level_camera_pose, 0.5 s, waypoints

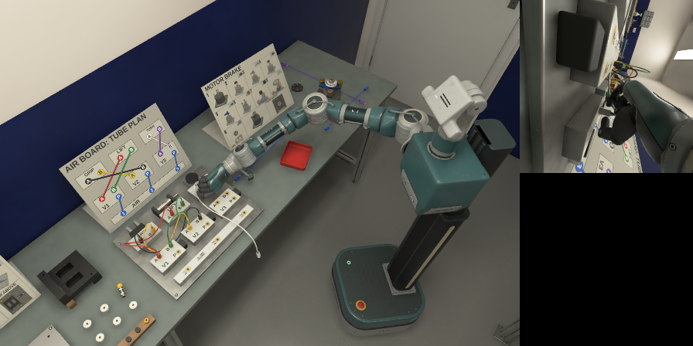R -235 1225 885, -88 47 11, -15 -5 -99, 12, tips 15 28 107, 18 65 109, 7 44 65, -10 42 58, -22 41 52. Base. Camera 2100, 0 79 62, 100 0 0
R441806471412547511485495401012t500500500i500500500m500500500r500500500l500500500 B500500500

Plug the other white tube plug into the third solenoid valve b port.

R460778463415545528467497406016t502497500i499505500m500499509r500499508l500499506
